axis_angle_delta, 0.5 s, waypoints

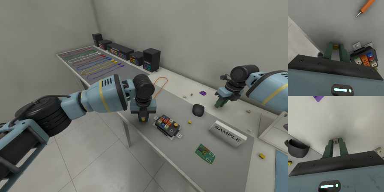R 611 -434 15, 1 1 -100, 23 -97 -1, 20. L 517 3 16, 0 0 -100, 1 -100 0, 22. Base. Head 0 43. Camera 215 0 456, 73 0 -68, 0 -100 0

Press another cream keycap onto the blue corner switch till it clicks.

right position: 0.0 0.0 -0.1; gripper: 1.4
left position: 0.0 0.0 0.0; rotation: -0.74 0.06 -0.67 0.1; gripper: 1.6
base: 0.0 0.0 0.0
head: 0.0 -0.1
